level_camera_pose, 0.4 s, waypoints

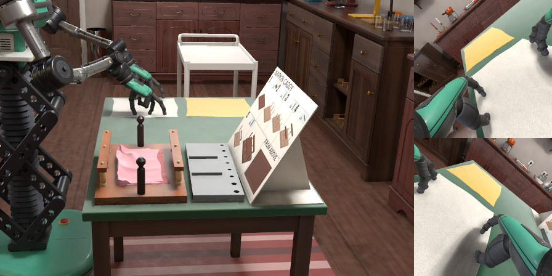R -224 631 1988, -3 100 4, 99 3 10, 67, tips 12 21 124, 21 76 125, 4 132 119, -10 38 59, -21 37 55. L -244 631 2188, -1 100 -5, -99 -2 -10, 66, tips 10 -22 124, 21 -74 125, 4 -131 118, -10 -38 58, -21 -37 55. Base. Camera 1406, 1 34 94, 100 -3 0
R444658747497600504599503510067t500500500i500500500m500500500r500500500l500500500 L439658797499600495401498490066t500500500i500500500m500500500r500500500l500500500 B500500500

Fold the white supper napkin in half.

R444658747496600504599503510067i500501500l501500500 L439659797497600495401496490061t500501500i501510502r500500501l501500500
